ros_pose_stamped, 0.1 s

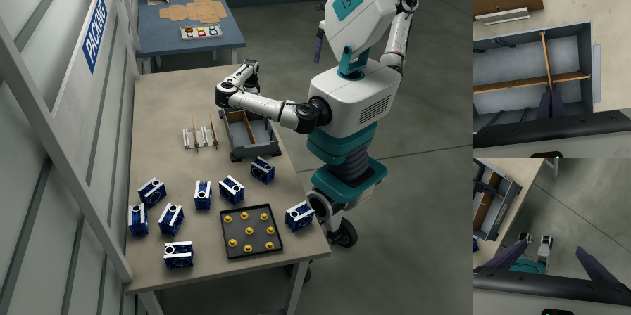R 329 -173 329, 0 0 -100, 0 -100 0, 128. L 485 154 53, 0 0 -100, 91 -41 0, 3. Base. Camera -566 973 1038, 59 -41 -70, -58 -81 -1
right_pose: {position: {x: 0.3294, y: -0.1735, z: 0.3289}, orientation: {x: -1.000, y: 0.000, z: -0.001, w: 0.001}}
right_gripper: {position: 0.1280}
left_pose: {position: {x: 0.4846, y: 0.1539, z: 0.0531}, orientation: {x: -0.841, y: -0.541, z: -0.001, w: 0.002}}
left_gripper: {position: 0.0028}
base: {forward: 0.0000, left: 0.0000, turn_left: 0.000}

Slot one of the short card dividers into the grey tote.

right_pose: {position: {x: 0.3295, y: -0.1734, z: 0.3288}, orientation: {x: -1.000, y: 0.000, z: 0.000, w: 0.001}}
left_pose: {position: {x: 0.4846, y: 0.1539, z: 0.0496}, orientation: {x: -0.841, y: -0.541, z: 0.002, w: 0.000}}
left_gripper: {position: 0.0000}
